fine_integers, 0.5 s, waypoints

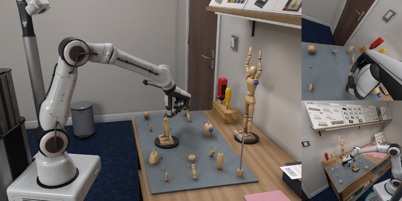R 514 440 91, 1 0 -100, 46 89 1, 4, tips 25 48 154, 26 82 156, 9 64 89, -14 60 80, -31 59 72. Camera 626 -925 697, -16 92 -35, 99 16 -3
51375,44048,9141,7466,30432,98,387,2487,4775,15433,2563,8190,15641,934,6394,8921,-1442,6030,7976,-3105,5926,7241

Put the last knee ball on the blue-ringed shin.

50455,35373,15785,7453,30464,29,0,2561,5383,15217,2673,7601,15354,937,6396,8911,-1474,6070,7929,-3021,5857,7247
